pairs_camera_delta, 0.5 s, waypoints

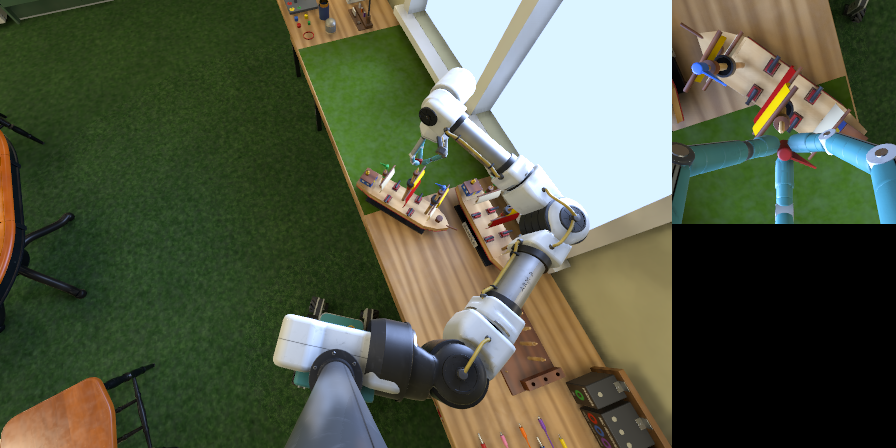R 272 -204 967, 0 36 93, -87 -46 18, 8, tips 0 -11 200, 10 5 200, -8 5 200. Base. Camera 1194, 0 -36 -93

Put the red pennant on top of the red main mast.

position x=+3 y=+11 z=+16 rotation rx=+0.5 ry=-0.7 rz=+3.5 grip=-8 thumb thumb_x=+0 thumb_y=+4 thumb_z=-1 index index_x=-4 index_y=-3 index_z=-2 middle middle_x=+3 middle_y=-2 middle_z=-2
